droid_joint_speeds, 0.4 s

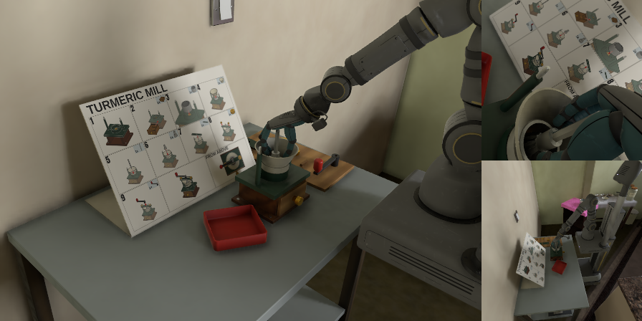R joints -15 1 5 134 -6 6 6, 428 144 137, 3 1 -100, 94 34 3, 33, tips 13 17 105, 18 62 105, 3 62 105. Torso joints 537. Base. Camera -87 907 640, 55 -67 -50, -76 -65 5

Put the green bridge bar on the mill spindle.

[-0.02, -0.31, -0.03, -0.20, 0.23, 0.51, -0.24, 0.59, 0.000, 0.000, 0.000, 0.000, 0.000, 0.000, 0.000, 0.000, 0.000, 0.000, 0.000, 0.000, 0.000]
